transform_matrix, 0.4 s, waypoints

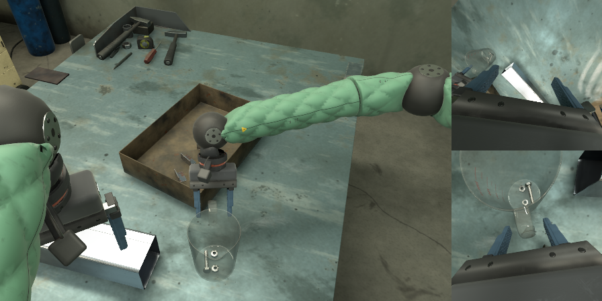R 685 366 93, -39 17 -91, 39 92 0, 66. L 488 649 408, 0 0 -100, 0 100 0, 110. Camera 195 580 828, 64 -32 -70, -44 -90 1
right matrix: -0.835 0.391 -0.387 0.685 0.355 0.920 0.166 0.366 0.421 0.001 -0.907 0.093; gripper: 0.066
left matrix: -1.000 -0.002 -0.003 0.488 -0.002 1.000 -0.004 0.649 0.003 -0.004 -1.000 0.408; gripper: 0.110

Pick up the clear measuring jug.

right matrix: -0.835 0.392 -0.386 0.684 0.355 0.920 0.166 0.367 0.420 0.001 -0.908 0.089
left matrix: -1.000 -0.001 -0.003 0.488 -0.001 1.000 -0.004 0.649 0.003 -0.004 -1.000 0.408
